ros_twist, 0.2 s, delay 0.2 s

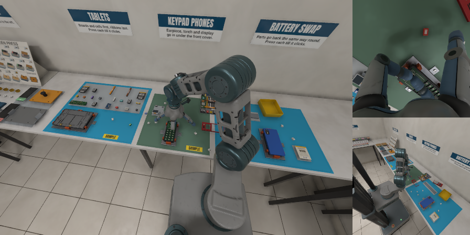R 456 227 29, 0 0 -100, -100 4 0, 1, tips 0 -9 128, 115 0 146, 0 11 128, -115 0 146. Base. Camera 13 171 693, 59 6 -81, 11 -99 0

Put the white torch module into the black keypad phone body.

twist: {linear: {x: 0.001, y: 0.000, z: -0.014}, angular: {x: 0.00, y: 0.00, z: -0.02}}
gripper: {position: 0.000}
thumb: {thumb_x: 0.000, thumb_y: 0.000, thumb_z: 0.000}
index: {index_x: 0.000, index_y: 0.000, index_z: 0.000}
middle: {middle_x: 0.000, middle_y: 0.000, middle_z: 0.000}
ring: {ring_x: 0.000, ring_y: 0.000, ring_z: 0.000}
cmd_vel: {linear: {x: 0.000, y: 0.000}, angular: {z: 0.00}}
